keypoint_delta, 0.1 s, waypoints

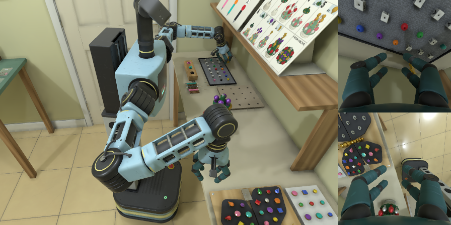R 123 596 399, 0 100 0, -99 0 17, 32, tips 19 -24 131, 19 24 131, -19 23 131, -19 -24 131. L 384 737 1408, 35 91 20, -50 1 87, 32, tips 18 24 131, 19 -24 131, -19 -24 131, -19 24 131. Base. Camera 1601, 0 65 76, 100 0 0

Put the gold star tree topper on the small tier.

R500500499495501503504500501t500501500i500500500m500500500r500500500 L564502571460472563508472600t500500499i500500500m500500500r500500500 B501500500
